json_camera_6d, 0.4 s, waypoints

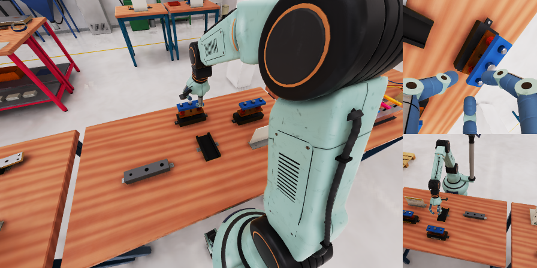R -26 -162 674, -13 32 94, -31 -91 27, 36, tips 0 -26 147, 23 13 146, -23 13 147. Base. Head -20 52. Camera 658, 0 -62 -78
{"arm": {"position": [-0.026, -0.162, 0.674], "rotation": [-0.941, 0.258, -0.220, -0.313, -0.910, 0.271], "gripper": 0.036, "thumb": [0.000, -0.026, 0.147], "index": [0.023, 0.013, 0.146], "middle": [-0.023, 0.013, 0.147]}, "base": [0.000, 0.000, 0.000], "head": [-0.352, 0.901]}

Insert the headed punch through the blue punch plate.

{"done": true}
